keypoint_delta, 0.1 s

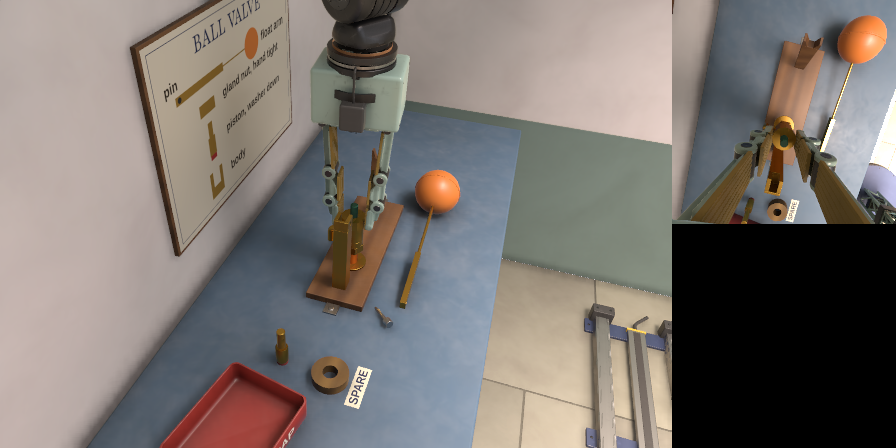R 39 522 685, 0 100 0, 98 0 -21, 38. Camera 645, 1 63 78, 100 -2 0

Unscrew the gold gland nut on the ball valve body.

R500500500510500481490500520
